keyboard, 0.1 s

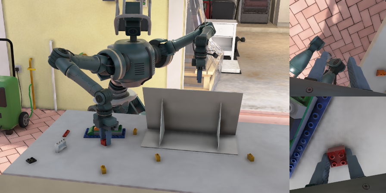R -171 720 1464, 0 100 0, 70 0 -71, 31. L 301 565 1910, -1 100 0, -6 0 -100, 40. Base. Camera 737, 0 33 94, 100 -1 0

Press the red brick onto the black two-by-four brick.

R> x31
